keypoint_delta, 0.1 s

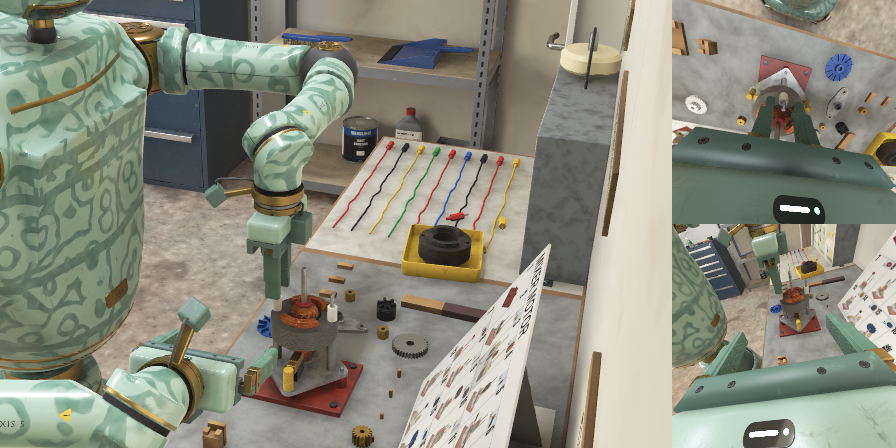R -120 612 855, 26 30 92, 96 0 -27, 110. L -68 661 1083, -1 100 -1, 30 1 95, 26. Base. Camera 823, 1 46 89, 100 -2 0

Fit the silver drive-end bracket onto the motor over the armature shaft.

R500500500 L503461505500501500500501500 B500500500
